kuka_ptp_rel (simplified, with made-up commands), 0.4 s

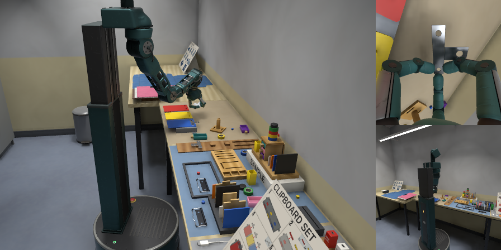R joints -56 27 85 17 -112 43, 361 430 872, 41 33 -85, 86 19 48, 14, tips 0 -16 136, 15 9 136, -11 6 134. Torso joints 691. Base. Camera 461 -1475 1569, -9 91 -40, 99 10 1

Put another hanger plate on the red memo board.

PTP_REL {A1 -2.49, A2 6.44, A3 -11.04, A4 7.76, A5 1.48, A6 17.51}
GRIP(0.0)
